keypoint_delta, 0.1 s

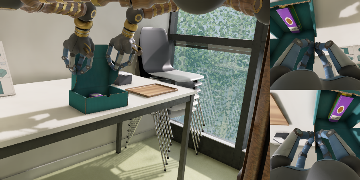R -87 209 1280, -29 92 26, -96 -27 -10, 3, tips 0 -12 174, 11 0 173, 1 11 174, -10 -1 173. L -258 212 1125, -22 92 32, -23 27 -94, 1, tips 0 7 175, 14 -1 174, 2 -13 174, -11 -1 172. Base. Camera 1128, 2 24 97, 100 -6 0

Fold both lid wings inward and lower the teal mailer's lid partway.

R498508482497495516506496521t501516489i473499480m498472478r524506482 L518505499486494506479496498t500478484i480514486m488519487r523501483 B500500500
